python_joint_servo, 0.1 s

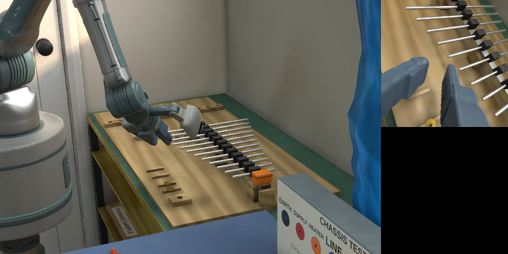R joints 49 35 123 62 56 16, 431 -187 123, 45 60 -66, 85 -51 12, 23. Torso joints 147. Base. Camera 177 -1748 707, 19 92 -33, 97 -22 -5
arm.servo_j([0.862, 0.616, 2.149, 1.077, 0.986, 0.284])
arm.gripper.move(0.023)
torso.move(0.147)
base.move(0.000, 0.000, 0.000)

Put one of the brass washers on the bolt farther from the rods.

arm.servo_j([0.967, 0.601, 2.289, 1.404, 0.952, 0.174])
